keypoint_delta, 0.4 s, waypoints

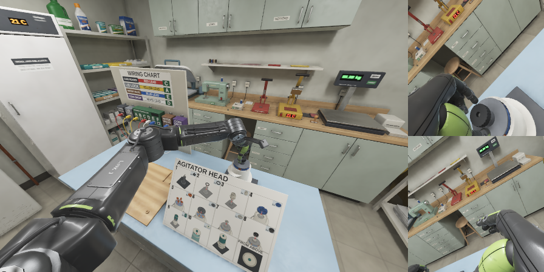R 504 176 143, -60 38 70, 77 4 63, 96, tips 15 -12 123, 21 106 124, 4 106 125, -13 107 122, -28 104 102. L 184 429 496, -2 100 2, -63 1 -77, 28, tips 15 -17 124, 15 -76 125, 7 -43 74, -10 -40 66, -22 -39 59. Base. Camera 646, 0 53 85, 100 0 0

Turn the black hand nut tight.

R500500500500500500500500500 L500500500505500506495500494t500495500i500505500m500500500r500500500l500500500 B500500500
